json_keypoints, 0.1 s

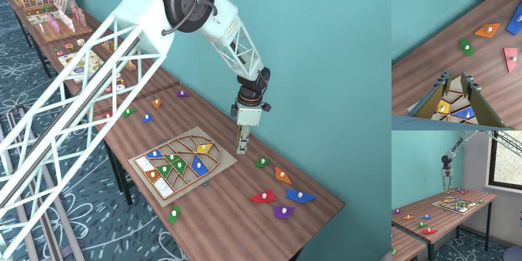R 910 154 77, -1 1 -100, -66 -76 0, 29. Base. Camera 277 -363 863, 45 60 -66, 80 -60 0
{"arm": {"points": [911.1, 153.2, 196.6, 926.1, 172.9, 76.6, 893.8, 135.6, 76.6]}, "base": [0.0, 0.0, 0.000]}

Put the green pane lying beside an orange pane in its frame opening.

{"arm": {"points": [941.4, 110.6, 191.6, 958.4, 128.9, 71.7, 924.7, 92.7, 71.6]}}
